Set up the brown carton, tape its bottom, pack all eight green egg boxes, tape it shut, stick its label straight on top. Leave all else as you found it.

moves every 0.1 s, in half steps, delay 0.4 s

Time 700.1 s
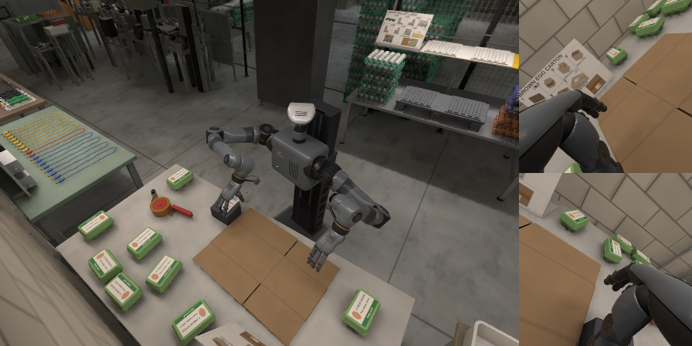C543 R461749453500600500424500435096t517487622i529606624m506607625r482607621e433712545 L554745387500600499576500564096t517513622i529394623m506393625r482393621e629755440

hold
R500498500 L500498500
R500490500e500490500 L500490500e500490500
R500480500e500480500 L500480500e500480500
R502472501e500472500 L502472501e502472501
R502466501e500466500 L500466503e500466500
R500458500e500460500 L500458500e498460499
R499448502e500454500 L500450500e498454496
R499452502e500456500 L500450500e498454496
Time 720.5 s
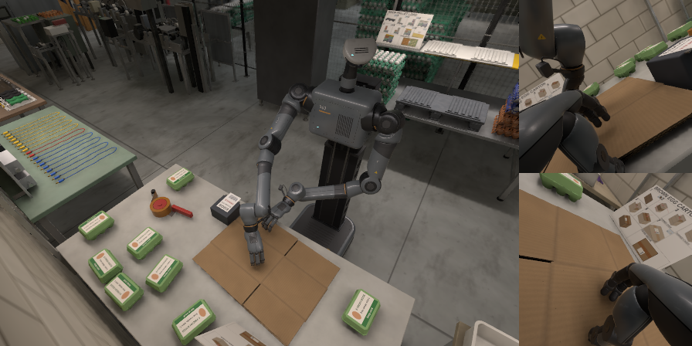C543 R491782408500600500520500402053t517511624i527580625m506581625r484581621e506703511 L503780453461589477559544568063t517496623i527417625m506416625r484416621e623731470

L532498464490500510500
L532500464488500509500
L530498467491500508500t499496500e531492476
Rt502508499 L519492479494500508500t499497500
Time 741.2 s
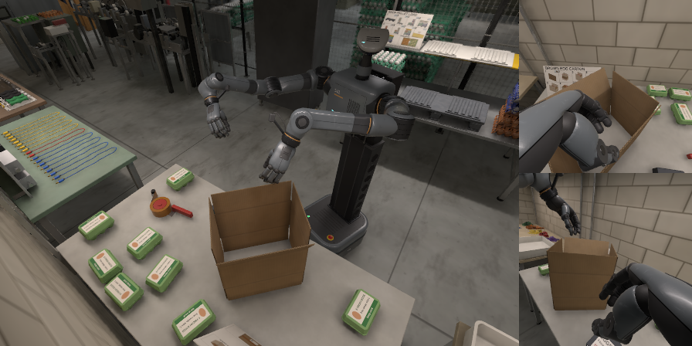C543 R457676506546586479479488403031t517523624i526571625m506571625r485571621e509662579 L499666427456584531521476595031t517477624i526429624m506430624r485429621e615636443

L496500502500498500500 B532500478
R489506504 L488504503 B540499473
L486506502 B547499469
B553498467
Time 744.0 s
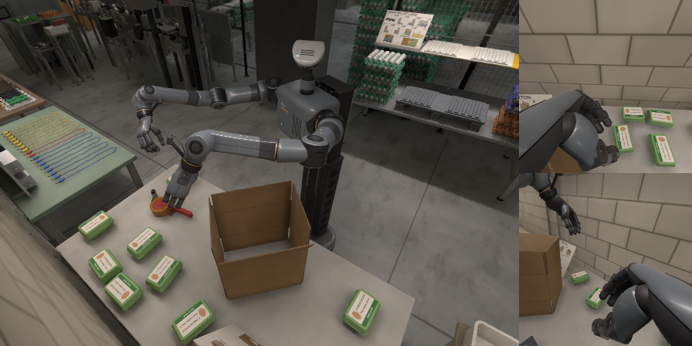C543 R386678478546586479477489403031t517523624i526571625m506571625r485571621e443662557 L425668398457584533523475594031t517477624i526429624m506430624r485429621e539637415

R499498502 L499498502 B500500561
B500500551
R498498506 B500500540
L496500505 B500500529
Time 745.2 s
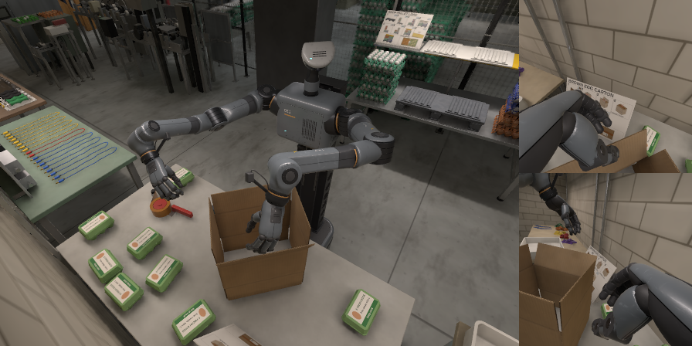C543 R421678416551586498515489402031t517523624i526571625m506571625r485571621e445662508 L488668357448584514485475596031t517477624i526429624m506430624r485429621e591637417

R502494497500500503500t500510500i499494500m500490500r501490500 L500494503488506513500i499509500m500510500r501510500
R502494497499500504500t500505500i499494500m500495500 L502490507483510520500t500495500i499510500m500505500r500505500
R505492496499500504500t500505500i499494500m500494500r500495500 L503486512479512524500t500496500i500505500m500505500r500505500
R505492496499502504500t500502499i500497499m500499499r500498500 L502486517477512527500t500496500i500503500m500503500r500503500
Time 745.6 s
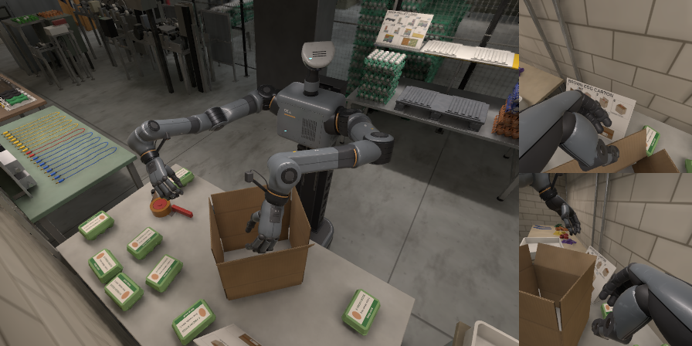C543 R421678416551586498515489402031t517523624i526571625m506571625r485571621e444662508 L488668357447584513485475596031t517477624i526429624m506430624r485429621e590637417

R504492495499502504500t501510497i500494498m500496499r500499500 L500484520478514529500t500496500
R502494497499500504500t500501500i500498500m500499500 L499484524478514529500t500497499i500503499m500501499
R502494497499500504500t501506498i500495499m500498499 L499484527477514527500t501492498i500505499m500502499
R504494495t501510497i499493498m500497499 L500486530478514526500t500499500i500501500m500501500
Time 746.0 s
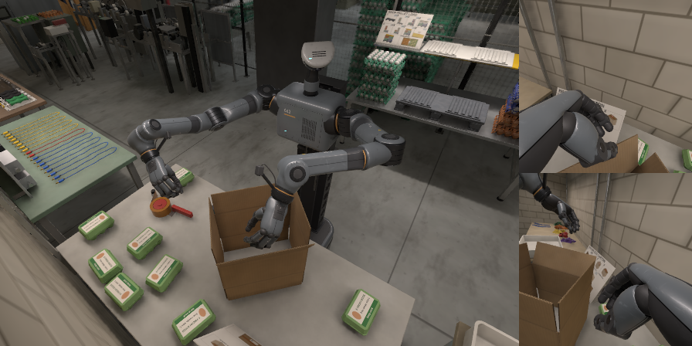C543 R421676415548588497515489402015t517531624i525563625m506562625r486562621e444661508 L488665359436576507496488599016t517471624i525439625m506437625r486437621e600639417

R505494494499500504500t500498500i500501500m500500501 L500486533478514526500t500496499i500501500m500501500
R507496488500500507500t500501500i500500501m500499500 L503490532479514524500t499503501i500497501m500499501
R510500483500502507500t499492503i500505502m500502501 L503490532480514523500
R512502481499502504500m500501500 L504492531481514521500
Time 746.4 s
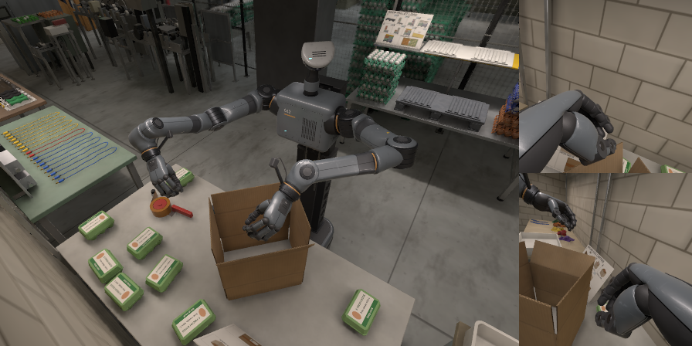C543 R422675414545589497515489402006t517536622i525558624m506560624r486561621e444662508 L487661365422562502507505600007t517465623i524442624m506440624r486439621e611643418

R510502483499500504500 L505494529483514520500
R509500482498500506500 L504494531481512518500
R510500483500502507500 L506496532481512518500
R510500483500502507500 L509498532481514518500
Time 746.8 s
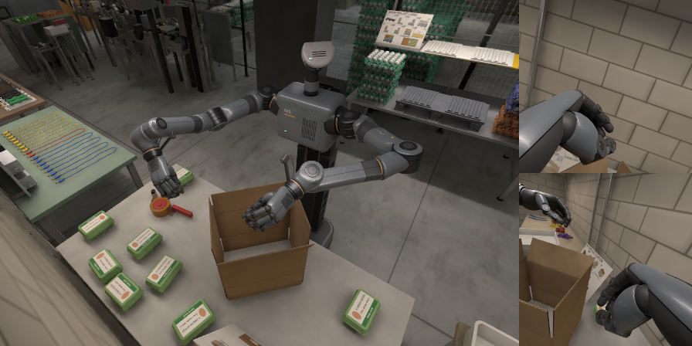C543 R424675411541591496515489402007t517536623i525559624m506560624r486561621e445661507 L487658372412548502515523596010t517466623i525440625m506440625r486439621e618649420

R510500483498500506500 L510498533478514519500
R512502481498500506500 L513500535477516520500
R512504481498502506500 L518502536476516519500
R510504483499502504500 L523506535474516518500
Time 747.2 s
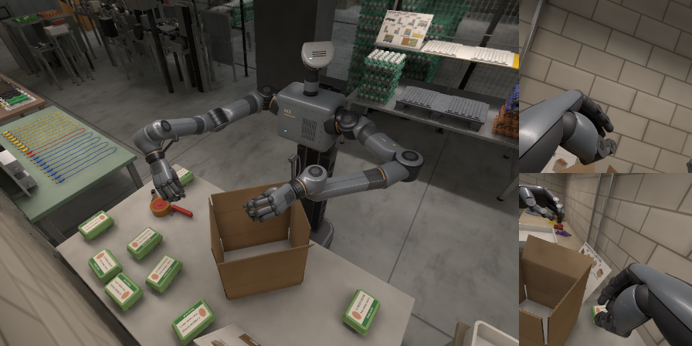C543 R426675408537593495515489402010t517533624i525560625m506560624r486561621e446661505 L488656380407537505520538590011t517467623i525440625m506440625r486439621e623660421

R509506484499500504500 L528508536472516517500
R509508484499500504500 L532510534471516515500
R510508483499500504500 L533512535469518511500
R510508483499500504500 L537516533467518510500
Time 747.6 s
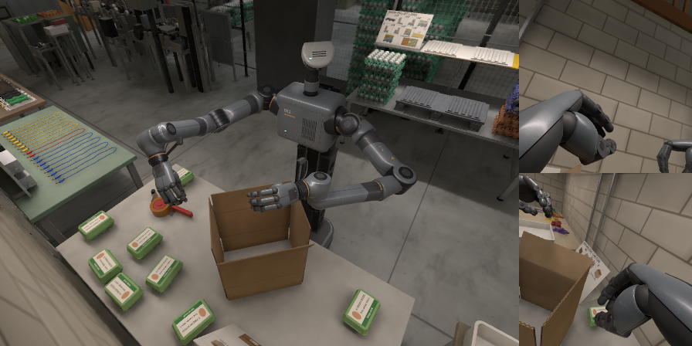C543 R428676403533594494515488402010t517533624i525560625m506560624r486561621e448661504 L491655389404526511524557579011t517467624i525440625m506440625r486439621e625680425

R512508484500502507500 L541518531468516509500
R512508484 L545520529468516506500
R510508483499500504500 L548522529466516502500
R510508483499500504500 L552526524466516499500
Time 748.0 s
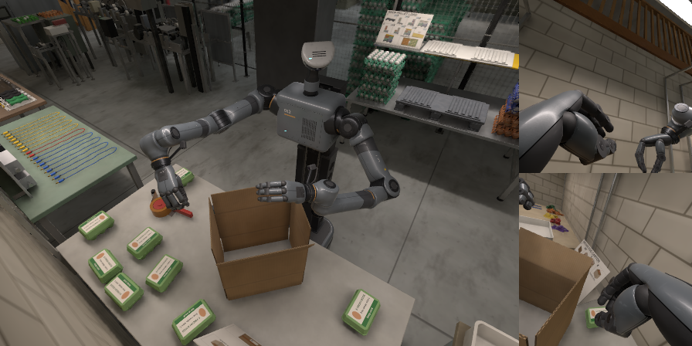C543 R430677400530595493515488402010t517533624i525560625m506560624r486561621e450661501 L498657397404520517527576560011t517467624i525440625m506440625r486439621e621704436

R511510486499502504500 L554526521466514495500e521506521
R511510486498502506500 L556528519466512492500
R510512487498500506500 L557530518467512487500
R510514487499500504500 L558532516466510485500
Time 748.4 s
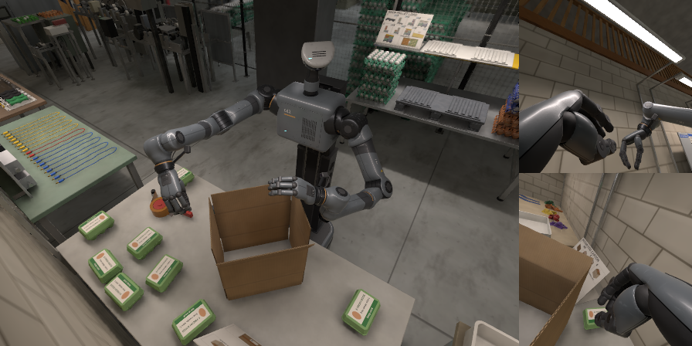C543 R433680396526596493515489402010t517533624i525560625m506560624r486561621e452661499 L510663405406524523531590532011t517467624i525440625m506440625r486439621e622715447

R511514486499500504500 L556532512469510481500
R511512486499500504500 L554534508470508480500
R510512487499502504500 L554534505471506475500
R510514487499502504500 L549534505472504474500
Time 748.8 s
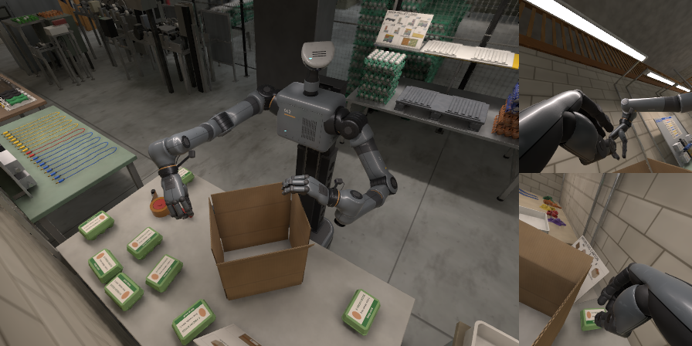C543 R435682393522597492515489402010t517533624i525560625m506560624r486561621e453663498 L522670409411539523541591506011t517467624i525440625m506440625r486439621e630713451

R511514488499500504500 L545532504475502473500
R510514490499500504500 L543534503477500470500e538462509
R509516492498500506500 L539532502479500469500
R509518494498500506500 L533530503480498467500
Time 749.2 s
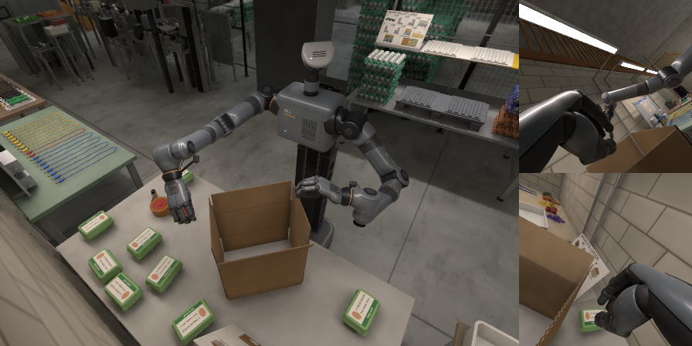C543 R437685390519598491514489402010t517533624i525560625m506560624r486561621e454664497 L533678411419556517554583488011t517467624i525440625m506440625r486439621e638708452

R508518496499502504500 L527530501483496467500
R506518495499502504500 L523528500484496468500
R509518494499500504500 L517524500485494466500
R509518494501500506500 L513522500487492465500
